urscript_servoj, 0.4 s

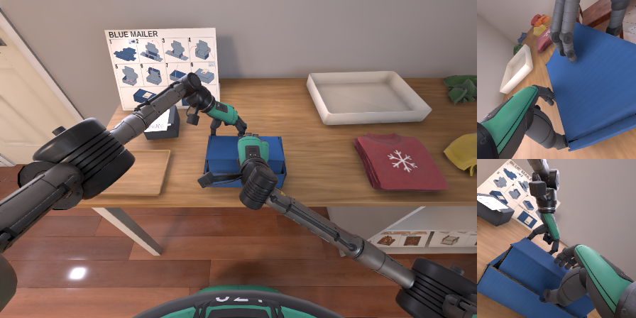R joints 21 23 -55 114 -25 -71 64, 472 -17 114, 41 2 -91, 91 1 41, 58, tips 16 11 125, 21 84 125, 4 84 125, -12 85 121, -28 86 110. L joints 66 6 -57 29 87 -65 -80, 609 39 66, 7 1 -100, -6 100 1, 73, tips 15 -2 125, 24 -91 125, 6 -90 125, -10 -41 66, -21 -39 59. Torso joints 316. Base. Head 0 49. Camera 102 0 585, 61 0 -79, 0 -100 0
servoj([0.3665, 0.4081, -0.9681, 1.9913, -0.4333, -1.2456, 1.1111]) # right
rq_move(101) # right
set_thumb([0.016, 0.011, 0.125]) # right
set_index([0.021, 0.084, 0.125]) # right
set_middle([0.004, 0.084, 0.125]) # right
set_ring([-0.012, 0.085, 0.121]) # right
set_little([-0.028, 0.086, 0.110]) # right
servoj([1.1577, 0.0966, -1.0032, 0.5098, 1.5246, -1.1405, -1.3914]) # left
rq_move(61) # left
set_thumb([0.015, -0.002, 0.125]) # left
set_index([0.024, -0.091, 0.125]) # left
set_middle([0.006, -0.090, 0.125]) # left
set_ring([-0.010, -0.041, 0.066]) # left
set_little([-0.021, -0.039, 0.059]) # left
set_torso([0.316])
set_base([0.000, 0.000, 0.0000])
set_head([-0.0001, 0.8515])

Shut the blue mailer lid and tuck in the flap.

servoj([0.4157, 0.3500, -0.8921, 1.9628, -0.1472, -1.4019, 0.9561]) # right
rq_move(100) # right
set_thumb([0.015, 0.011, 0.125]) # right
set_middle([0.004, 0.085, 0.125]) # right
servoj([1.1559, 0.0982, -1.0032, 0.5130, 1.5254, -1.1423, -1.3945]) # left
rq_move(62) # left
set_thumb([0.015, -0.003, 0.124]) # left
set_index([0.025, -0.091, 0.125]) # left
set_ring([-0.010, -0.041, 0.065]) # left
set_head([-0.0015, 0.8492])
